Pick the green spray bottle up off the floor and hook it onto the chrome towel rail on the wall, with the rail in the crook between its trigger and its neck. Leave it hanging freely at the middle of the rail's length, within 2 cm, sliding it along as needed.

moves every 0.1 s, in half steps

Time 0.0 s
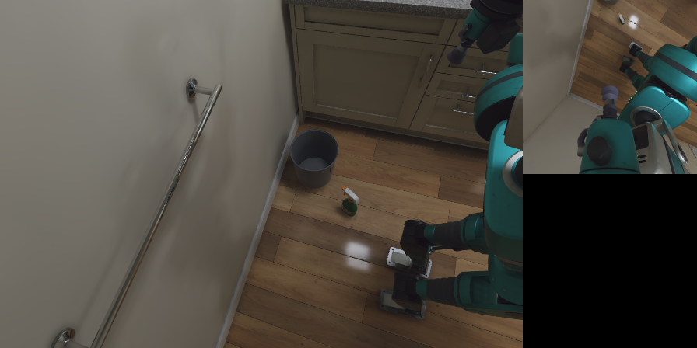C563 R558605346486599507593511534040e602585397

hold
R500504500
R498512500e513502492
R496520501500500498500e522508487
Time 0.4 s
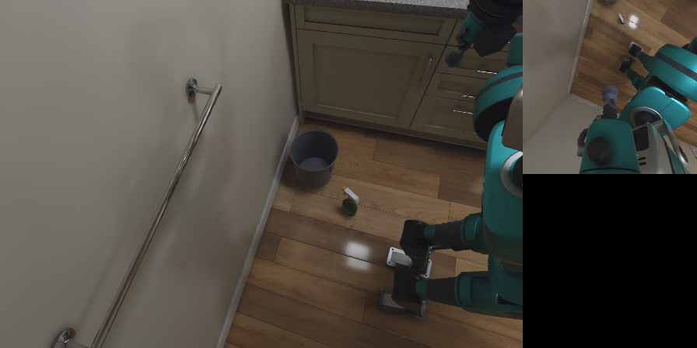C563 R557607346486599507593510534040e603585396

R498528500e520520487
R498534500e517530490
R498542502e517536490
R500548500e517538491
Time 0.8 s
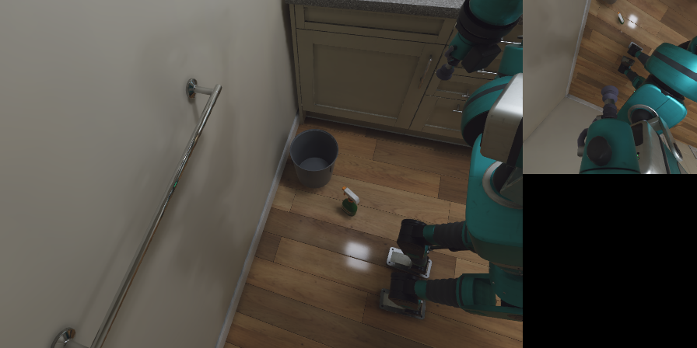C563 R557616346487599507593510534040e607591394

R502548500e515538494
R502542500e511536494
R500538500e507536495
R500538500e507536495
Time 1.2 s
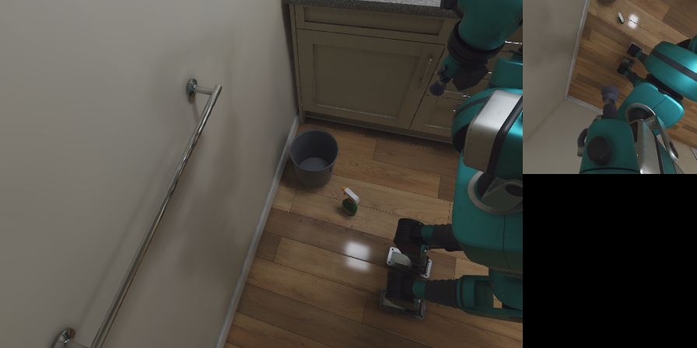C563 R557625346487599507593510534040e609599392

R500538500e507536495
R502538500e507536495
R502538500e505536495
R500540500e505536495
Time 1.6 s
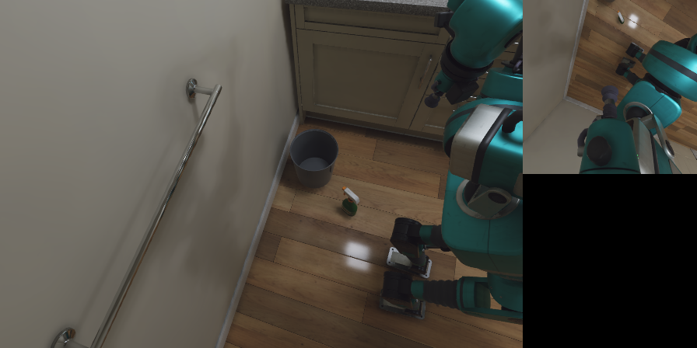C563 R557634346487599507593510534040e611607391

R500538500e505536495
R500540500e506536497
R500540500e506536497
R500538500e505536495
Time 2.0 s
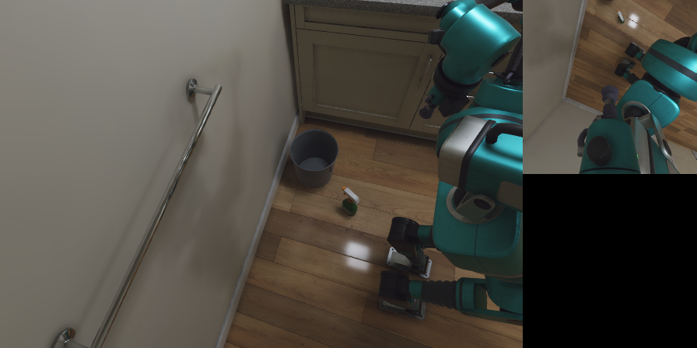C563 R557642346487599507593510534040e612615391

R500540500e506538497
R500542500e504538497
R500540500e504538497
R498538500e504538497
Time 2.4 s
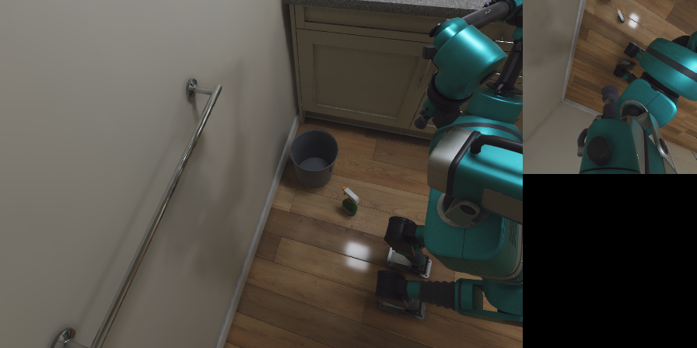C563 R557652346487599507593510534040e613624390

R496540501e500538498
R492544503500500498500e492540501
R488548504497500496500e486542504
R484550504497500494500e481542507
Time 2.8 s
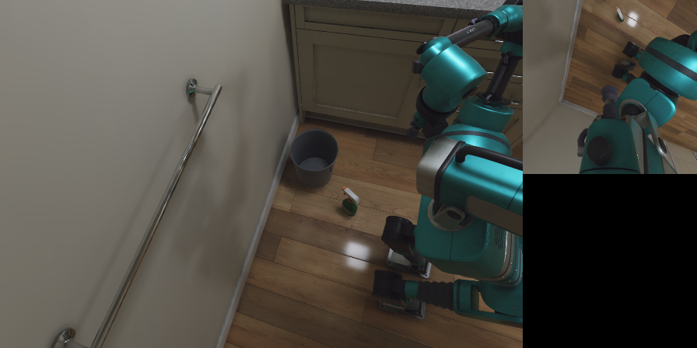C563 R555660347488599506594509534040e612633390

R485550506e479542507
R485548506499500496500e479542507
R484544504499500494500e479542505
R486538504e480542503
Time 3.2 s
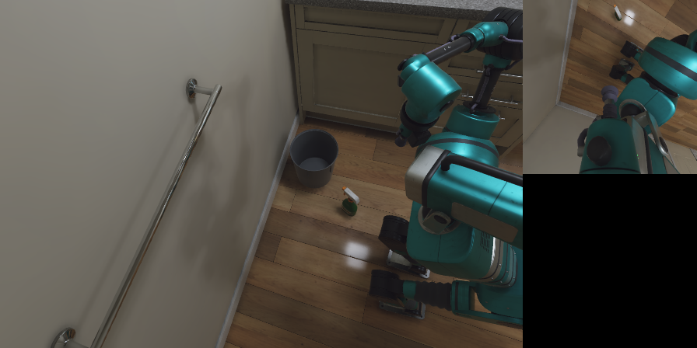C563 R551672348492600505594505534040e607642392

R490528503498500498500e486536504
R494516503e492520503
hold
hold
hold
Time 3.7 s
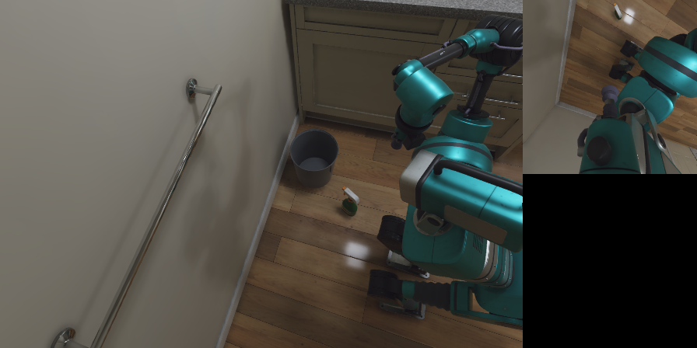C563 R551675348493600504594506534040e605647392

hold
R492510517504496501500e488508516
R485520538510492503500e481518533
R476530560515488506500e488524540
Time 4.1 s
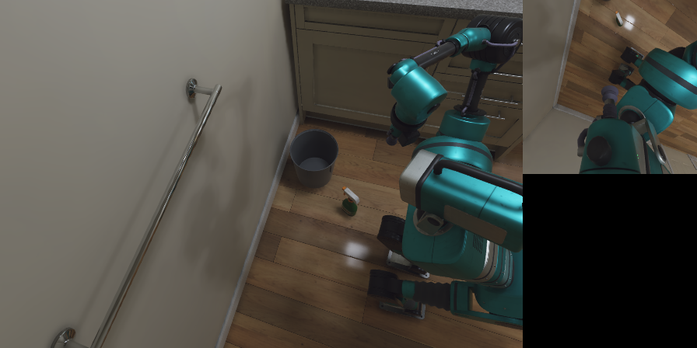C563 R548678354491599509592505538040e603649396

R472538575517486508500e496528541
R470544585522484509500e500532542
R466546590523484509500e504534540
R464544590523482509500e511534535
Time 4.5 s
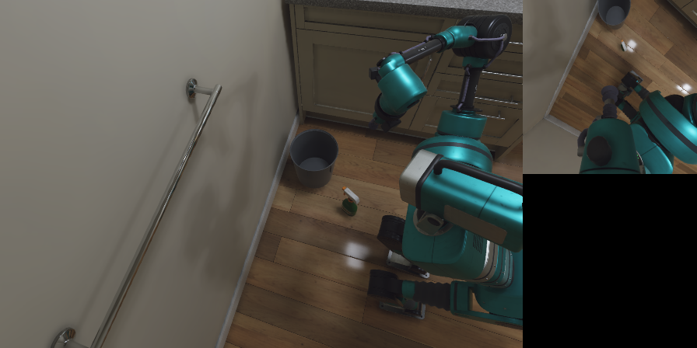C563 R541687373483596522587504550040e603656405

R467544592524482511500
R467544592522482511500
R466544590522482511500
R466546590524482511500
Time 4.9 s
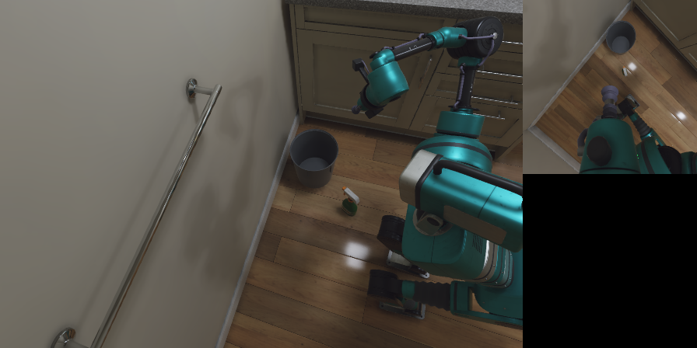C563 R534697393471589534579502562040e605665413

R466546590523484509500
R467546592523484509500
R468548589523482509500
R474552589523480507500
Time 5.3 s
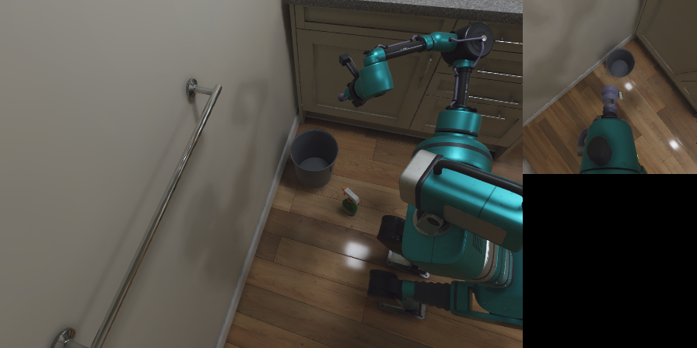C563 R527706410462582543571496570040e607677421

R478556586525480504500
R488564583524480501500
R499574577523480495500
R510582567523480489500
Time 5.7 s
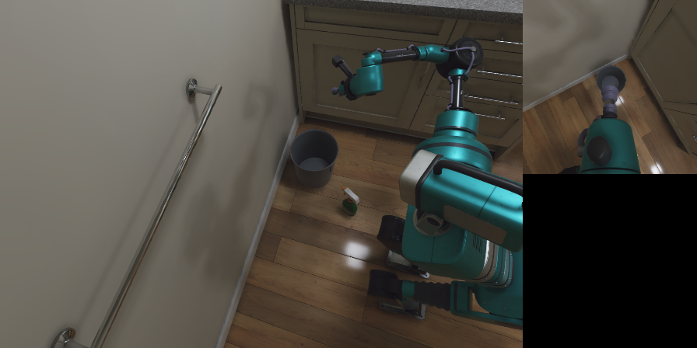C563 R525722430455573551558480579040e611697427

R516586556522480485500e509674509
R523590547521482481500
R535594544519484477500
R539594535519484475500
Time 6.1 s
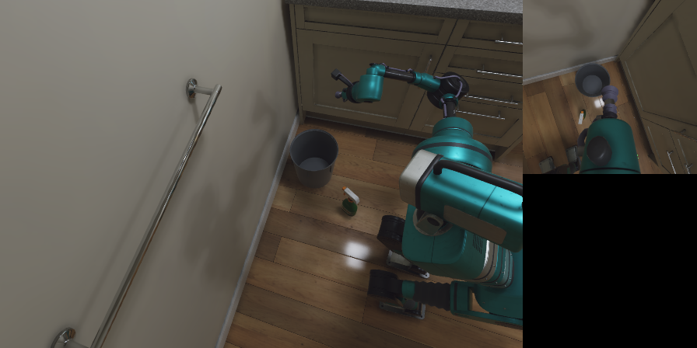C563 R531742440458572555542461582040e614731425

R542596528519484475500
R545596518517482475500
R548594507512482474500
R550592497510484474500
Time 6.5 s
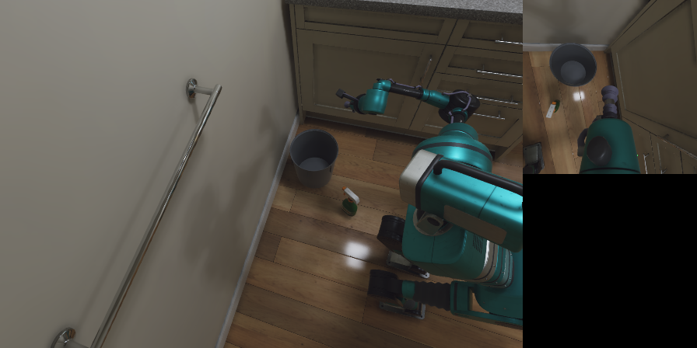C563 R541763443465573558521446581040e625743417

R551592489508484475500
R552590480506482475500
R553588474504482475500
R551588473505482477500
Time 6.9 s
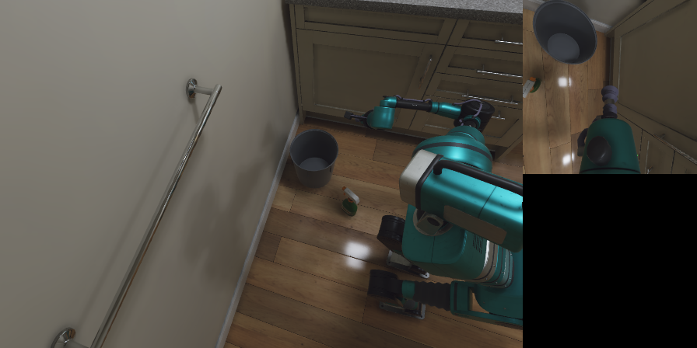C563 R552783439471576558500440580040e635746409

R546590469503482477500
R537592462499482476500
R528592458497482478500
R515592453493480481500
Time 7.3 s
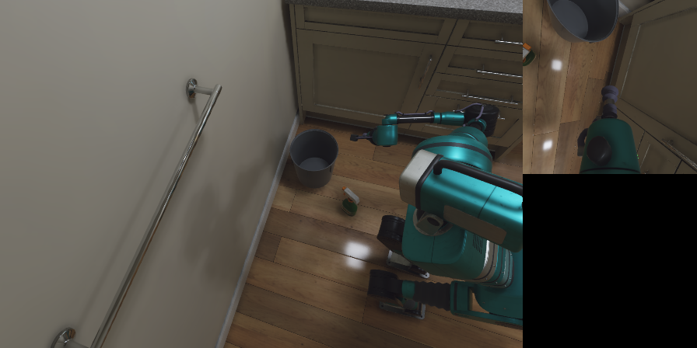C563 R560803430476581554478442578040e639746405

R502590447487480482500
R492588443484480484500
R486584441484480484500
R481584440482480486500
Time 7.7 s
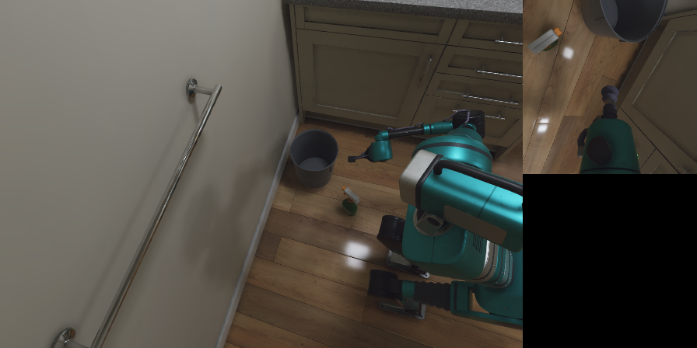C563 R558823418480589541459455579040e633753405

R477584441480480487500
R477584441480482487500
R478584443482482488500
R478586447482482488500
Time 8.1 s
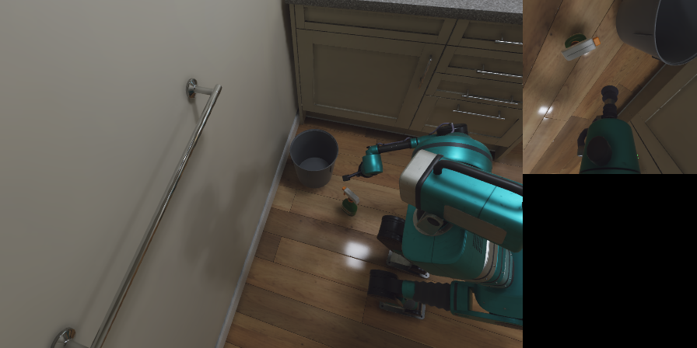C563 R553842405484595525444470578040e624764400

R479588451482484490500
R484586460487488492500
R489580469489490494500
R493560479493494497500
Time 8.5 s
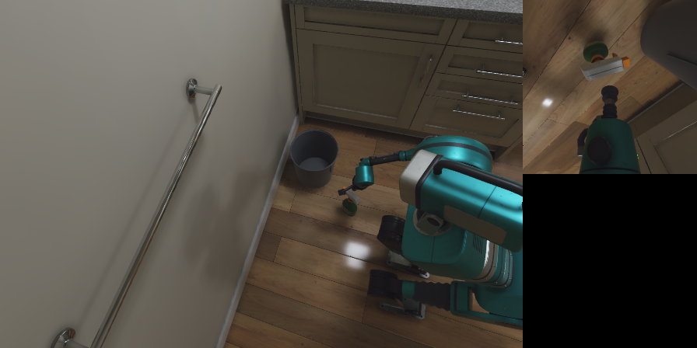C563 R549860397489598515436481575040e613774394

R494540487496496499500
R497520492
R500506498
hold
hold
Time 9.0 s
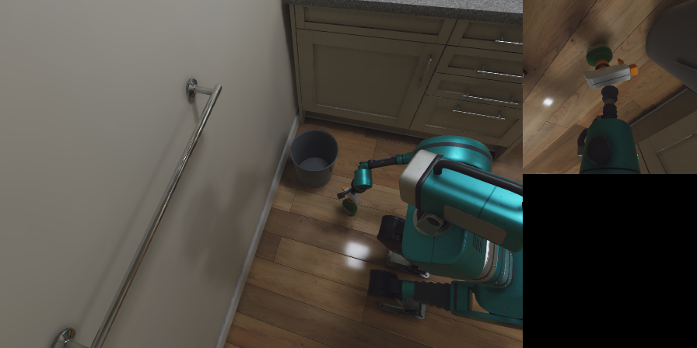C563 R549864396489598513435483574040e610776392

R500510500
R502520498
R499524496
R500522498500500500460
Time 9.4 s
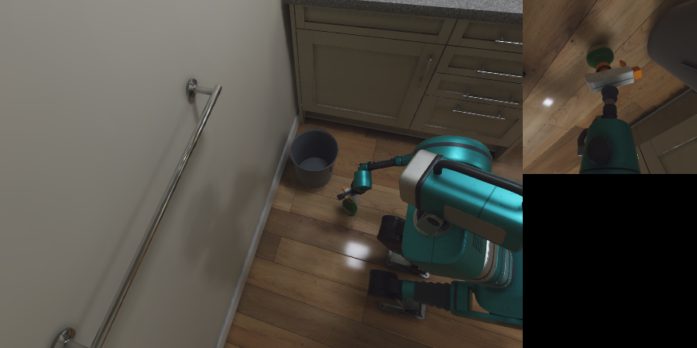C563 R549868395489598513435483574040e608777391

R500518498e492508485
R500516498
R500514500
R500512500
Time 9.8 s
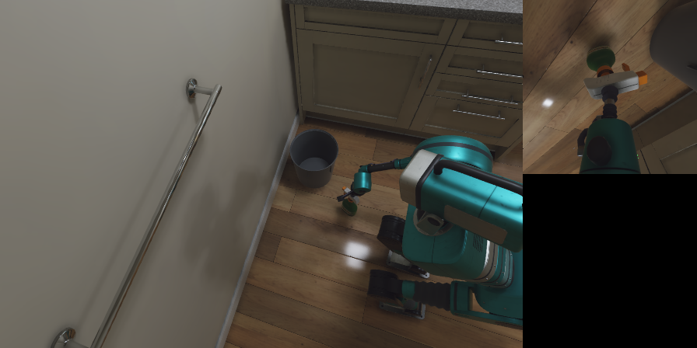C563 R549871395489598513435483574000e606779388

R502508500
hold
hold
R502502500
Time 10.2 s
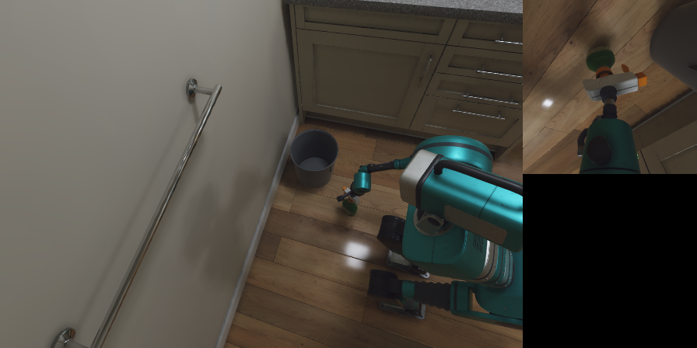C563 R549872395489598513435483574000e606779388

R502496500e497490505
R500484500e493476507
R496468501e493466507
R496458501500500502500e497458507
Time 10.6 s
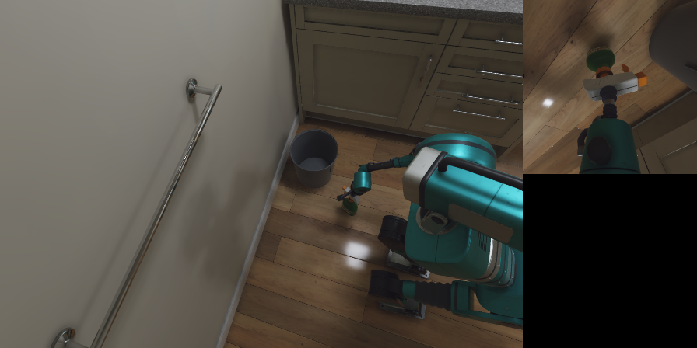C563 R548869395489598513435483574000e605774389

R498450500e501452510
R500444500e504450514
R500448502e503452510
R500454500e501456504
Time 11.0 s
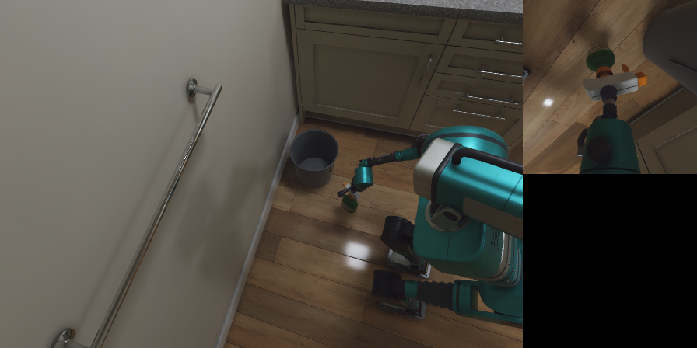C563 R548858395488598513435482574000e605764391

R500458500e498458502
R500458500e498458502
R500460500e498458500
R500458500e498458502
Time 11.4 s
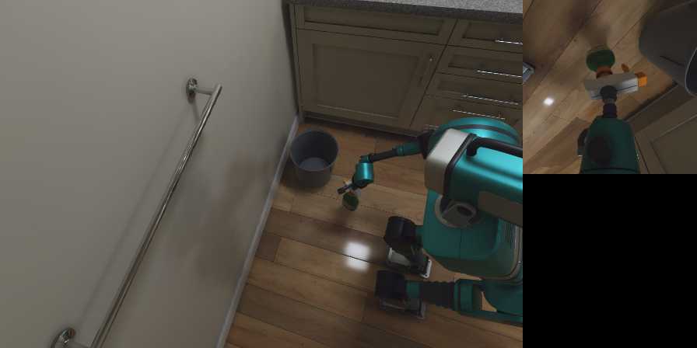C563 R548849395488598513435482574000e604755391

R498454500e501456504
R498454502e501456506
R500458500e501458504
R500460500e500460502
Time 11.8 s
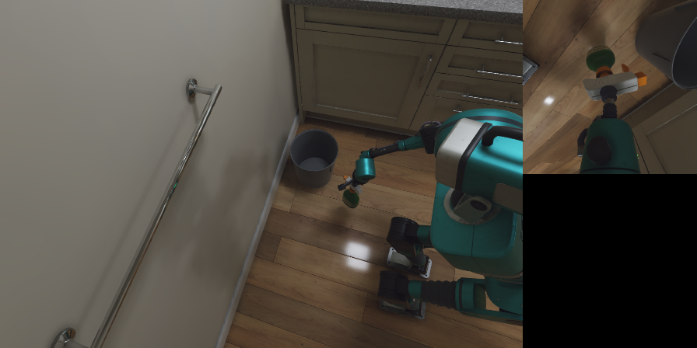C563 R548840395488598513435482574000e604745392

R500458500e501460504
R500458500e501460504
R500456500e501458504
R500456500e501458504
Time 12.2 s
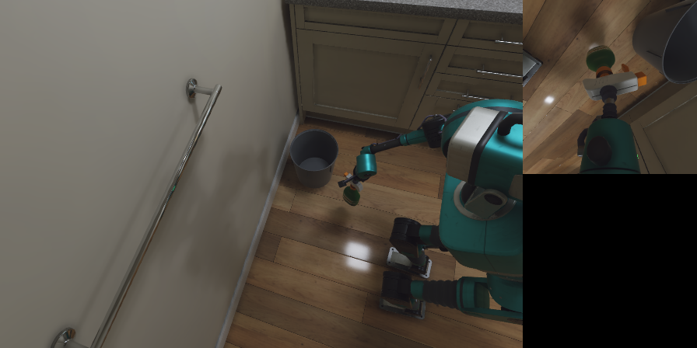C563 R548831395488598513435482574000e604736393

R498456500e501458504
R500458500e501458504
R500458500e500458502
R500456500e500456502
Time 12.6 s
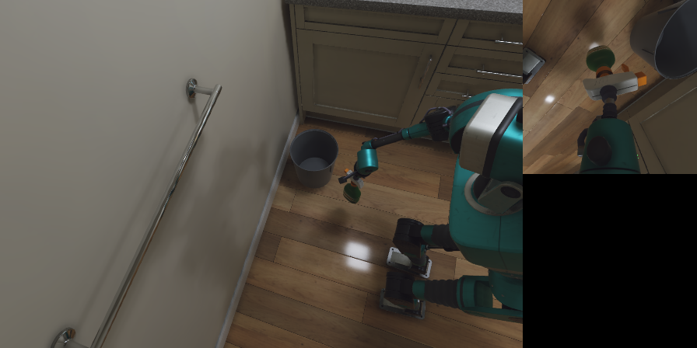C563 R548822395488598513435482574000e604727393

R500456500e498454502
R502456500e498454502
R502460500e496454501
R502466500e491456495
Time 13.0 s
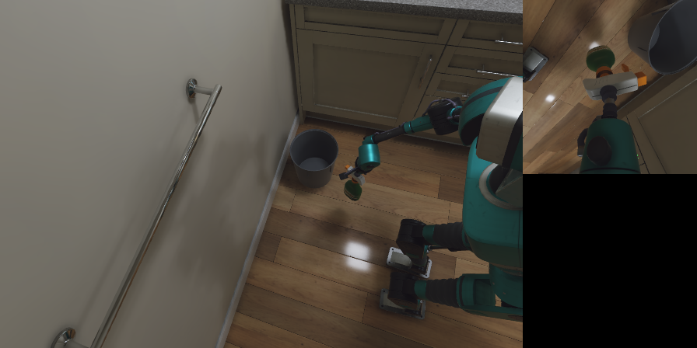C563 R548813395488598513435482574000e603717393

R502474498e489462492
R504484497e491480495
R506494497500500498500e496492501
Re500500502
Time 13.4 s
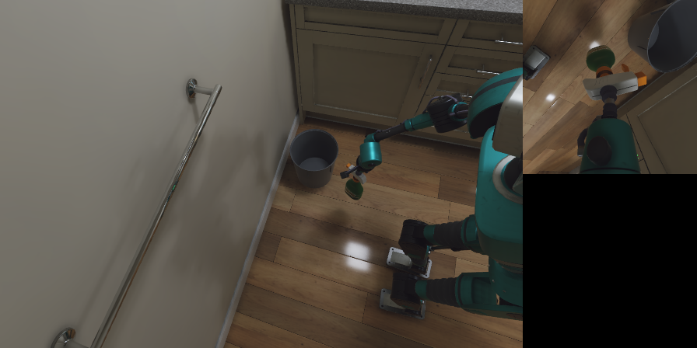C563 R549810395488598513435483574000e601712392

hold
hold
hold
R494482499500498502500
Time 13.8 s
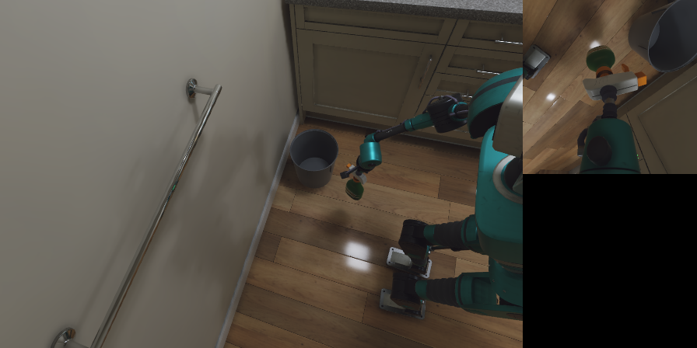C563 R549810395489599513435483574000e601712392

R485466496503496504500
R477452493503494504500
R470440490503494504500
R464426487503492506500
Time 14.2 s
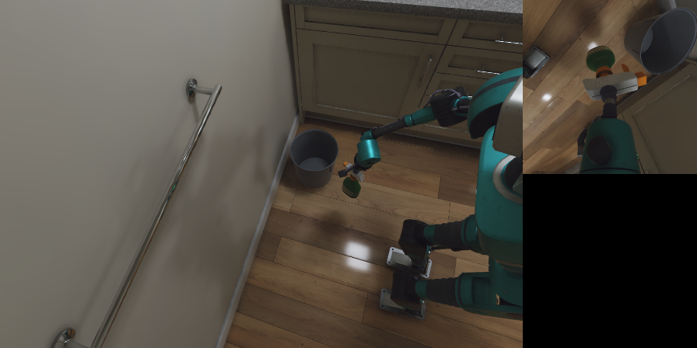C563 R545802394487598514433481572000e603709396

R460414486503488508500
R455408484503488508500
R455408484503488508500
R455408482503488508500
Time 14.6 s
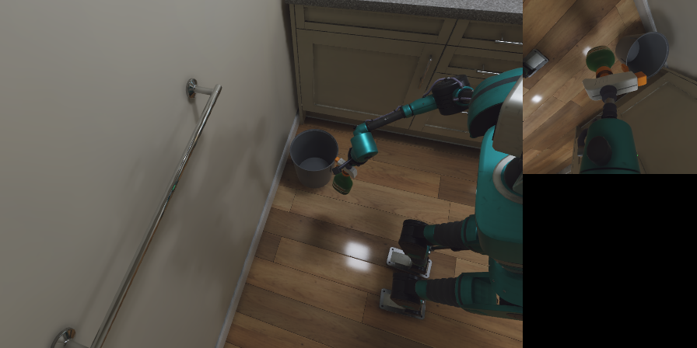C563 R535782390480597515428475564000e604704402

R455406482503488508500
R455406482503488508500
R455406480501488508500
R455406480501488508500
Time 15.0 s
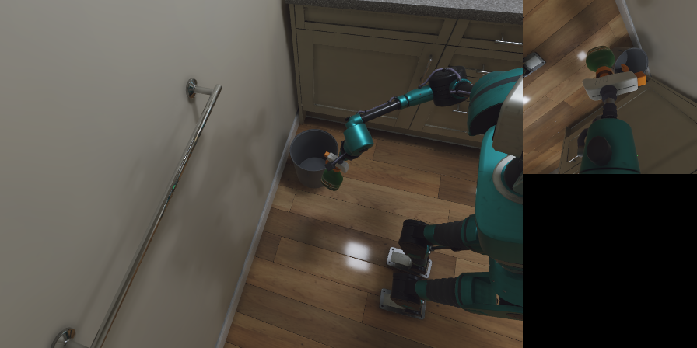C563 R525761386474595515423470557000e600700407

R455406482503488508500
R455406480503488508500
R454406478501488508500
R456406478501488508500
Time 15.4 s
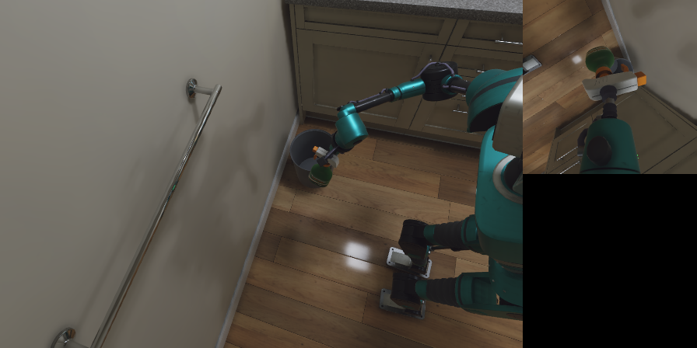C563 R516741381468594513420466549000e593696408

R456408478501488508500
R456408478501488508500
R456406478501488510500
R456404478501490510500
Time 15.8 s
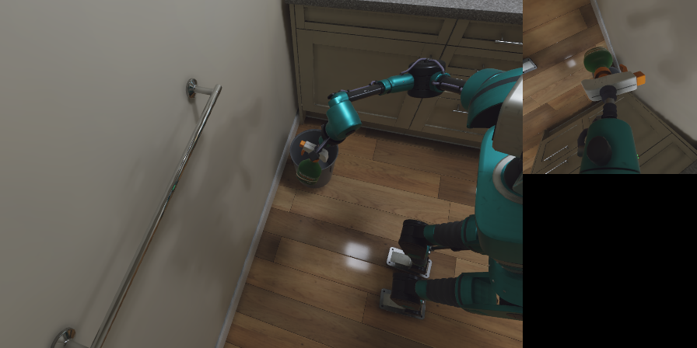C563 R507723377463592512418461542000e582692409

R457404480501490508500
R457406484501492508500
R460404486501494510500e446474488
R460404488501494510500
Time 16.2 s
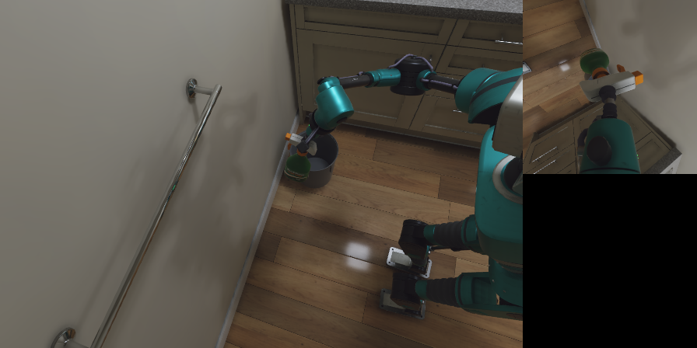C563 R497700373456589509418456536000e570686406

R460404490501496508500
R460402492501498508500e450444493
R460402492501498510500e455434494
R460402492501498510500e457426496
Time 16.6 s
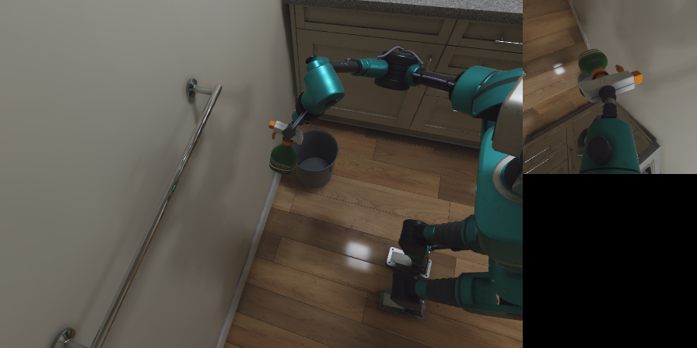C563 R488680371451587509419451533000e559674404

R462402489501500508500e458424492
R463402485499500506500e459428482
R465402479499500506500e462422477
R464404475501500506500e463422471
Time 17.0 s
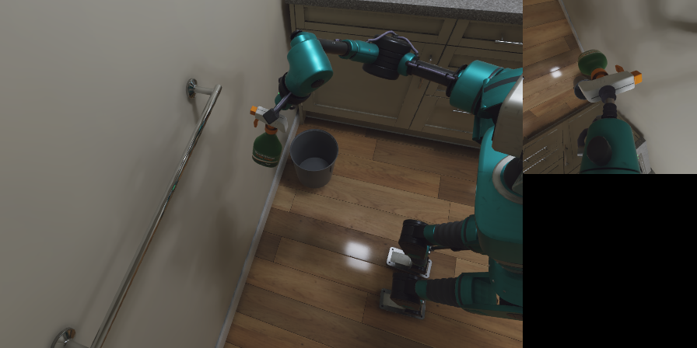C563 R479659367448585509421449533000e549657400

R466404473
R467408470
R469416470
R476428473
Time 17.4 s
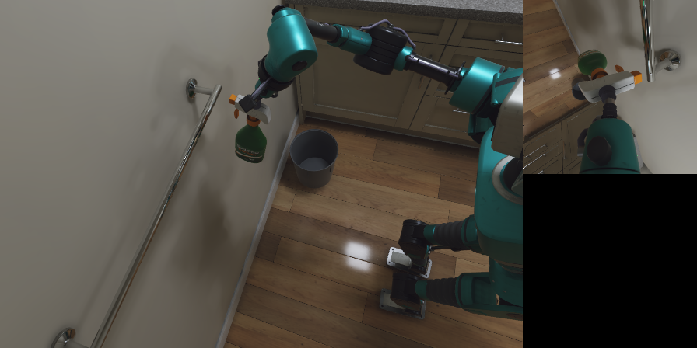C563 R472639361448585509421448533000e542641391

R481440479
R486456484
R490470489
R497484494
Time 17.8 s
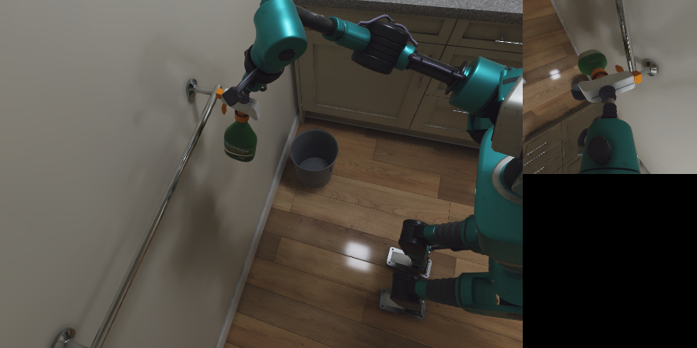C563 R468630357448585509421448533000e540633384

hold
hold
R500496500
hold
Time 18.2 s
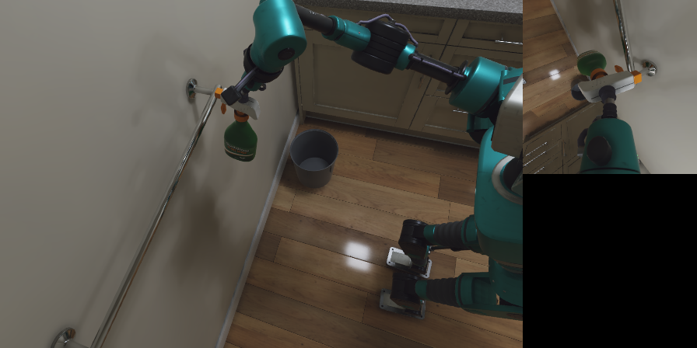C563 R468629357447585509421448533000e540633383

hold
R494494503501500504500
R485492506
R477492509500498502500
